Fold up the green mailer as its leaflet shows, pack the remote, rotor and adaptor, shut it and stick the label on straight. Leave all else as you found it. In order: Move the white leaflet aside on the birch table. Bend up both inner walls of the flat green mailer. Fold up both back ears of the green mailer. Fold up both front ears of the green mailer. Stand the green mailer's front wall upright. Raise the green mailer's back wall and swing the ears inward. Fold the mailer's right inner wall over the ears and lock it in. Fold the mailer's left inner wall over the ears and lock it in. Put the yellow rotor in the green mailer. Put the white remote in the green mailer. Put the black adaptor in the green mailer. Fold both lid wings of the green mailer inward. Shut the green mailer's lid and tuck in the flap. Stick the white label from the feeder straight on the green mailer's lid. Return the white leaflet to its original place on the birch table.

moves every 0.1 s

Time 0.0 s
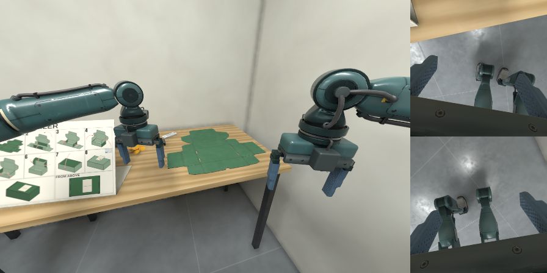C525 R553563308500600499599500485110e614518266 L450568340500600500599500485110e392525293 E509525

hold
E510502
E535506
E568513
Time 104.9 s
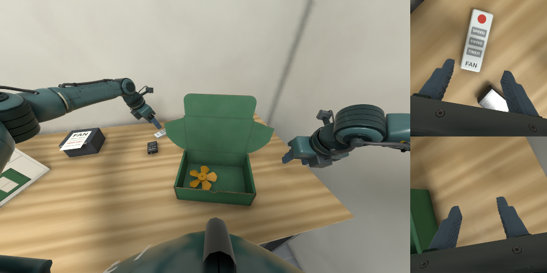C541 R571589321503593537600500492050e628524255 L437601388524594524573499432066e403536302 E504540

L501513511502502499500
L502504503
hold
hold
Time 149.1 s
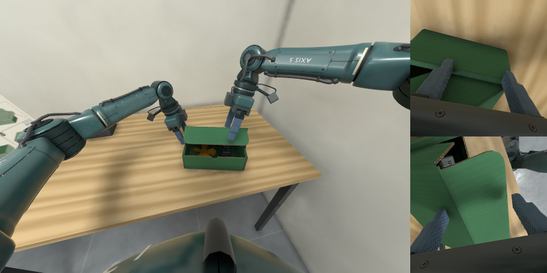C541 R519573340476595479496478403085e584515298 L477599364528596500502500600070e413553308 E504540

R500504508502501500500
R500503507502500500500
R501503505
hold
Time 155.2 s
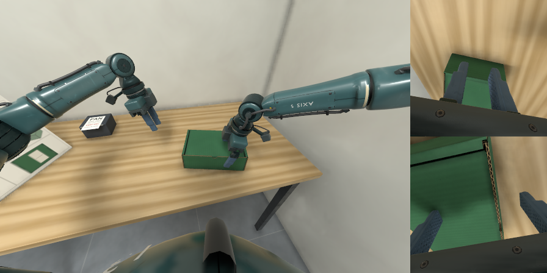C541 R519598340478596515496514401110e590515295 L453579354526597499505500600030e395544297 E504540

R504467519502499507460e512496493
R507471530503497511460e514505495
R508478539505497514460
R509483543506497515460
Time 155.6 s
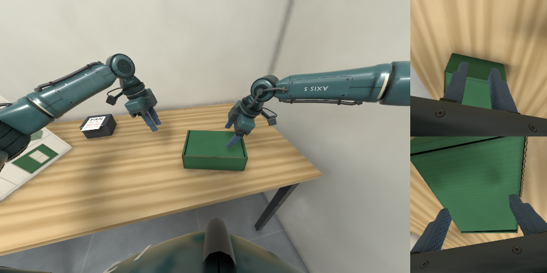C541 R522586352463591519496519402077e596518293 L453579354526597499505500600030e395544297 E504540

R510484544506497516460
R509486539505497514460
R507490530504498511460
R504493519503498507460
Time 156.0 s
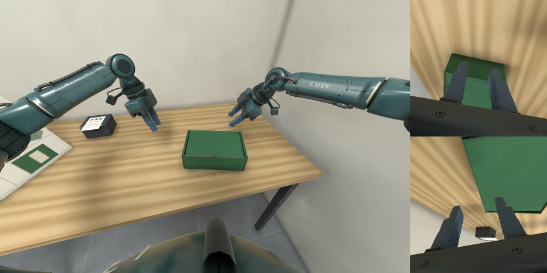C541 R525580369445580523496524403041e597529294 L453579354526597499505500600030e395544297 E504540

R501497508502499503460
R500500502501500501467
R500500500
R500500500
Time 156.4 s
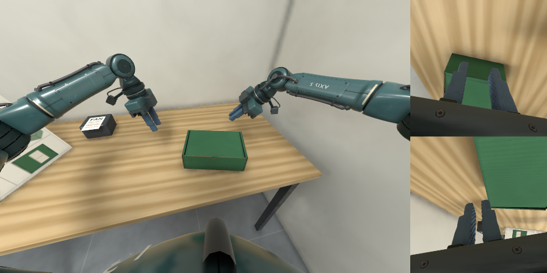C541 R526579371442578524496526403005e597530295 L453579354526597499505500600030e395544297 E504540

hold
hold
R499499499
R499498498
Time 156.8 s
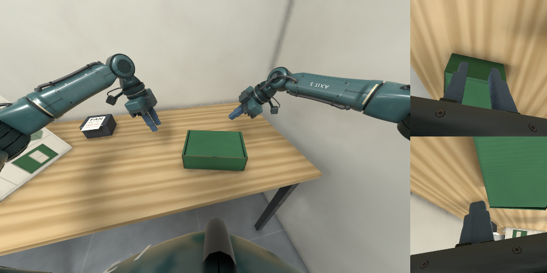C541 R526579371442578524496526404000e597530295 L453579354526597499505500600030e395544297 E504540

hold
hold
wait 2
L497502502501500501500
L492504507504500502500
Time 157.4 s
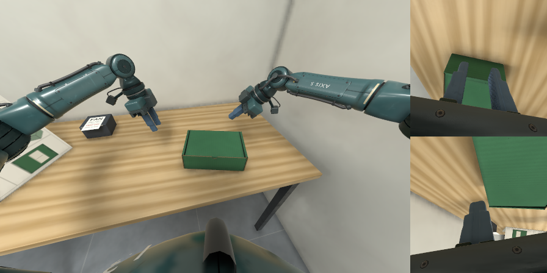C541 R526579371442578524496526404000e598530294 L453580355525597500505499600030e395544297 E504540

L485507512507501504500
L477509517510501506500
L469510521513502509500
L461511524515504512500
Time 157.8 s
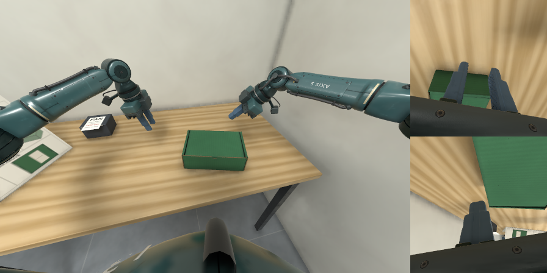C541 R526579371442578524496526404000e598530294 L443583362516598513508485599030e392545294 E504540

L453510527517505515500
L446508529518507518500
L440504529519509522500e485497485
L435500527519511526500
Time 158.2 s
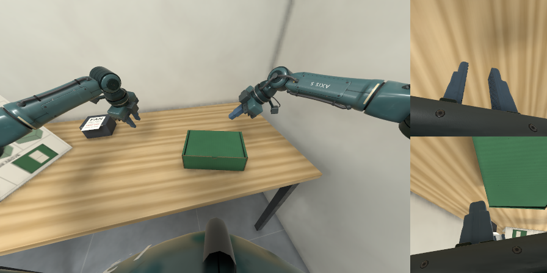C541 R526579371442578524496526404000e598530294 L420587374493592538525465590030e386545289 E504540

L431495524518514530500
L429491519515516534500
L431486515513517537500
L436482510510518540500
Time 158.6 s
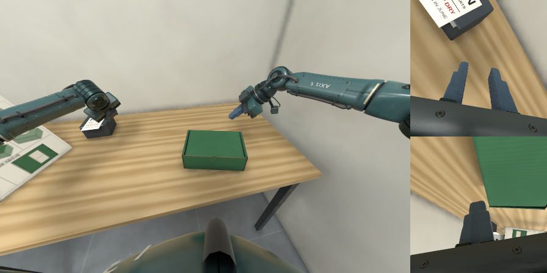C541 R526579371442578524496526404000e598530294 L390583382464570562562468571030e379545280 E504540

L441480505507519543500e484497474
L448479501503520544500e485496473
L457480497500520544500e487498475
L465484493497519545500e488499474
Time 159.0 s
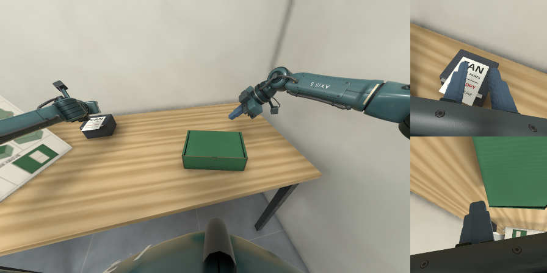C541 R526579371442578524496526404000e598530294 L367574383451537579587516546030e372544268 E504540

L473488490494518544500e490500476
L480492488492517543500e491500475
L486497486491516541500e492499476
L490502486490515538500e493497477
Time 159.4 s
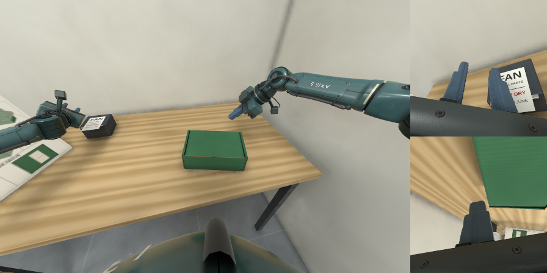C541 R526579371442578524496526404000e598530294 L358571378457516589566572519030e368544257 E504540

L493506485490514535500
L496508485490513531500
L497511486491511527500
L498511488492509522500
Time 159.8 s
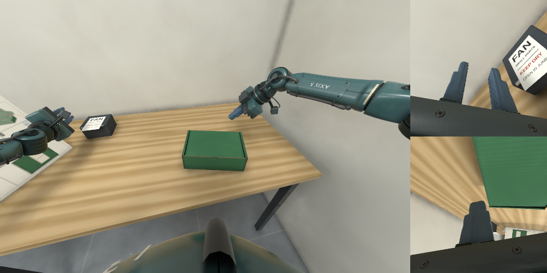C541 R526579371442578524496526404000e598530295 L356575371469512594526596497030e366543249 E504540

L499510490493507518500
L499507492495505513500
L499505494496503509500
L500503497498502504500
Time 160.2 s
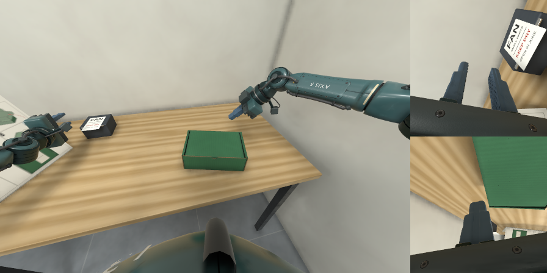C541 R526579371442578524496526404000e598530294 L355579367474514596504599487030e366543245 E504540

hold
hold
hold
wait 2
L500499500
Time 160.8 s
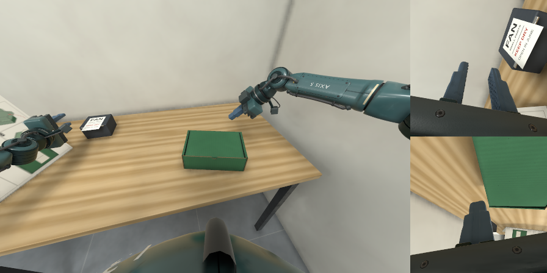C541 R526579371442578524496526404000e598530294 L355579367475514596504599486030e366543245 E504540

L500498500
hold
hold
hold
L504513503502500501500
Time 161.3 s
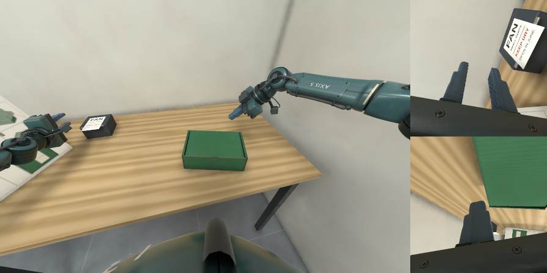C541 R526579371442578524496526404000e598530294 L355579367475514596504599487030e366543245 E504540

L509527507503500501500
L514538511504501501500
L515541512505501501500
L512536512504501501500e509512531
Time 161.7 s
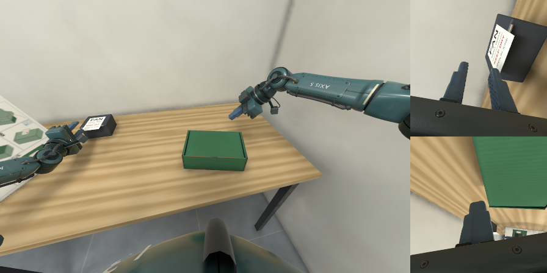C541 R526579371442578524496526404000e598530294 L361593371476508597502600492030e368548256 E504540

L507525513503501501500
L502512515
L498508516
L496503517
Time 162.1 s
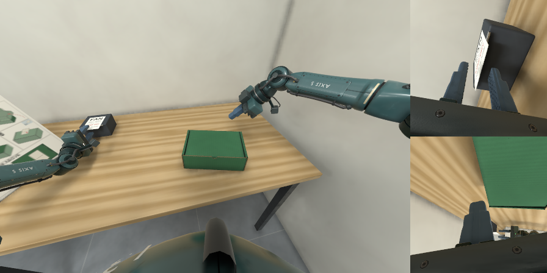C541 R526578371442578524495526404000e598530294 L362600378476505597501600495030e372551266 E504540

L497502515
L498501509
hold
hold
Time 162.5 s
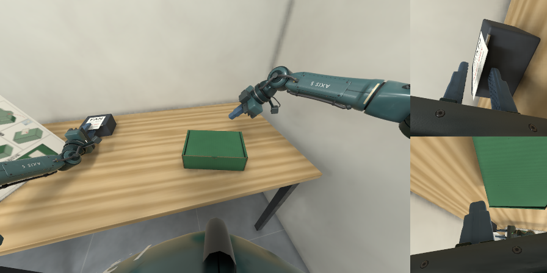C541 R526579371442578524496526404000e598530294 L361601382476505597501600495030e374552269 E504540

L500500500500500500470
L500500500
hold
hold
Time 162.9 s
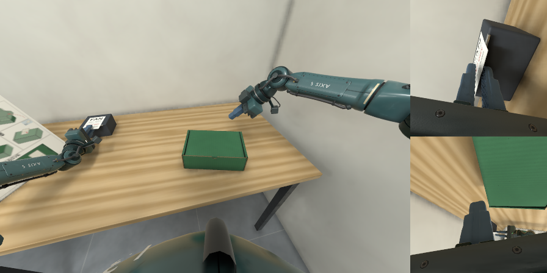C541 R526579371442578524496526404000e598530294 L361601382476505597501600495006e374552269 E504540

hold
hold
hold
hold
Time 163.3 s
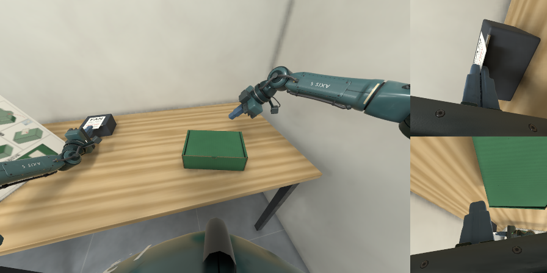C541 R526579371442578524496526404000e598530294 L361601382476505597501600495000e373552269 E504540

R499500499 L500496500497500499500
L500492500494500499500
L500489499493500498500
R501500500 L500486498493500498500
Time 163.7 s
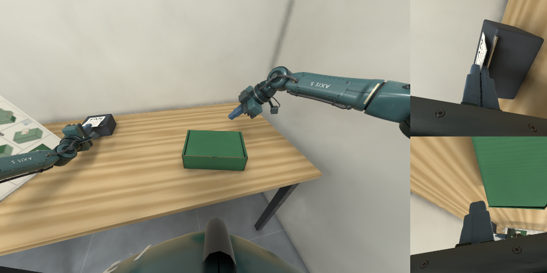C541 R525579370442578524496526404000e598530294 L361597382476514596503599487000e372549266 E504540

L500478498495500499500
L502470498
L509461496499500499500
L519457494
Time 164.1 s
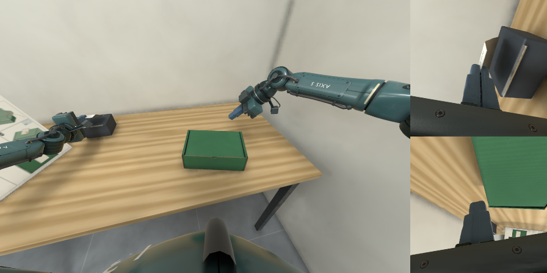C541 R525579370442578524496526404000e598530294 L364582380477517596505598483000e369544260 E504540

L536471491500502500500
L551489488500503501500
L558499487500503501500e499497502
L559501486500503500500e501496508
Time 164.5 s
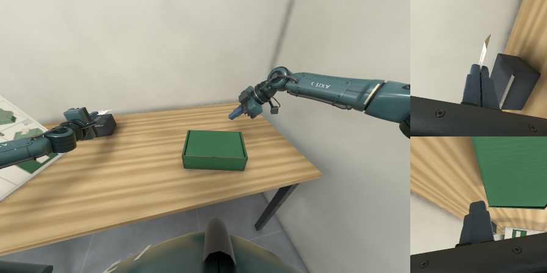C541 R525579370442578524496526404000e598530294 L386578375480517597503599483000e368543257 E504540

L559501487500504500500
R500501500 L560501487500504500500
L559501487500503500500
L559502486500503500500
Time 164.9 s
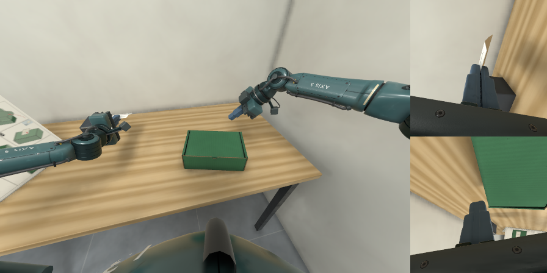C541 R525579370442578524496526404000e598530294 L412578369485517597502599483000e370543263 E504540

L559501486500503500500e513500530
L559501487500504500500e517498534
L559501487500504500500
L560502486499503500500
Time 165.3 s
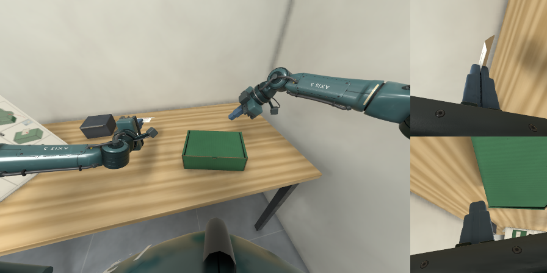C541 R525579370442578524496526404000e598530294 L438578363490517598502598483000e377543278 E504540

L559501486500503500500
L560500486500503500500e536504541
L559501487500503500500
L559500487500504500500
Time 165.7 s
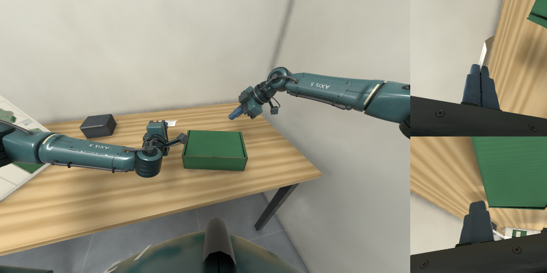C541 R525579370442578524496526404000e598530294 L464578357495517598501598483000e393546295 E504540

L558501486500504500500e549508532
L558501486500503500500
L560501486500503500500
L559501486500503500500
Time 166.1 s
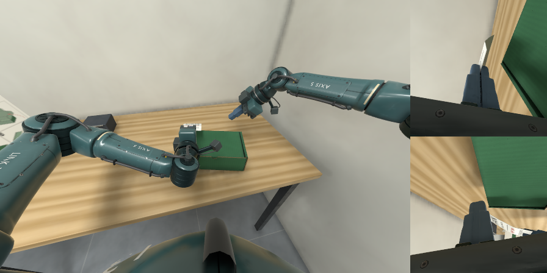C541 R525579370442578524496526404000e598530294 L487579352499517598500598483000e415550308 E504540

L558501486500504500500e555508514
L555501487500504500500e552506509
L544500489e543504505
L530500492
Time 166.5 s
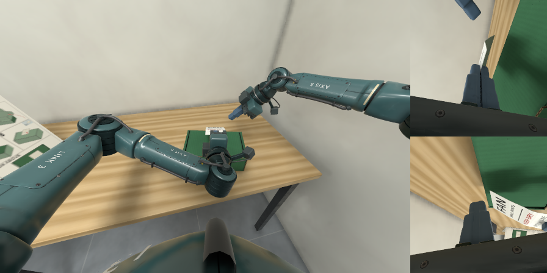C541 R525579370442578524496526404000e598530294 L511579346503517598499599483000e437554313 E504540

L516500496500501500500
hold
hold
hold
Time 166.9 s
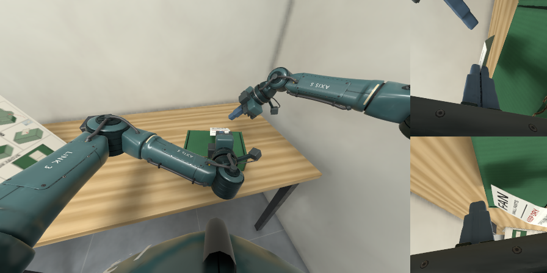C541 R525579370442578524496526404000e598530294 L514579345504517598499599483000e441554313 E504540

hold
hold
hold
R501500500
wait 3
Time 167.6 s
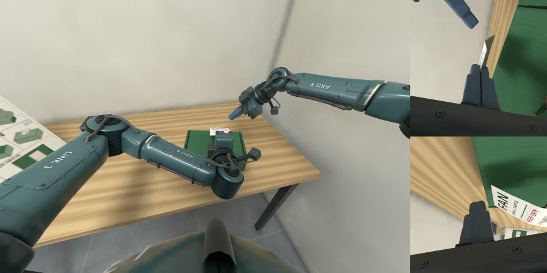C541 R526579370442578524496526404000e598530294 L514579345504517598499599483000e441554313 E504540

L500509499500501500500
R499501499 L501518498
R494506496501500501500 L501521497500501500500
R490512493502499503500 L501520497
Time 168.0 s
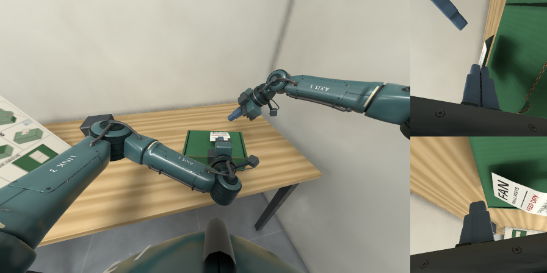C541 R524581369441577524495527404000e598530294 L514586344506517598499599483000e441558312 E504540

R487515490502498504500 L500517498
R486515490502499505500 L500513499
R487515491503499504500 L500511499
R488516491502499504500 L500510499
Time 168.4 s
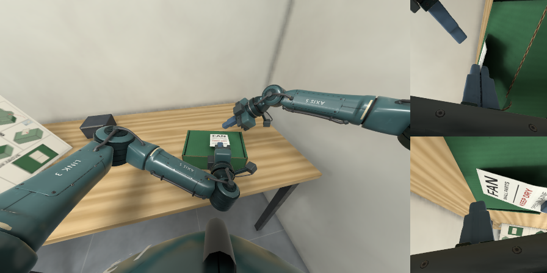C541 R519587365437573526496530405000e600535293 L514592344506517598499599483000e442561311 E504540

R490517493501499503500 L500510499
R492519496 L500509499
R495517499 L500506500
R498514499 L501502500
